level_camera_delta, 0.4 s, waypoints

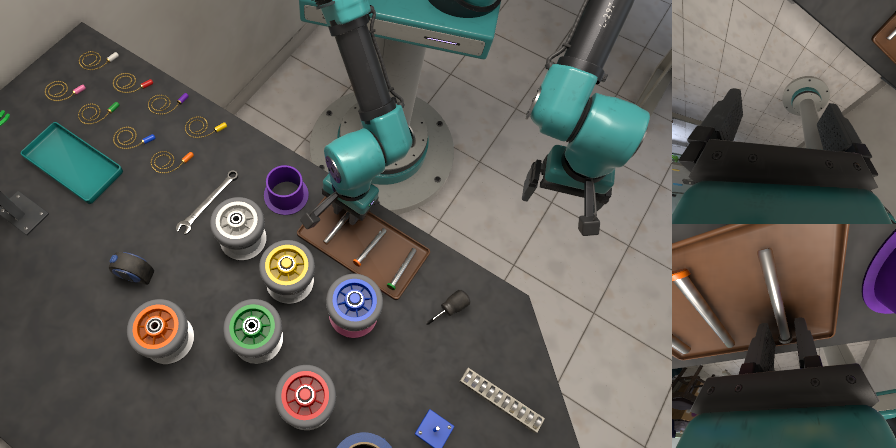R 34 1002 501, 0 100 0, -80 -1 60, 28. L 381 834 444, 0 100 0, -97 0 26, 94. Camera 1032, 1 91 42, 100 -1 0

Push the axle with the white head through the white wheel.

R500513500 L500500500
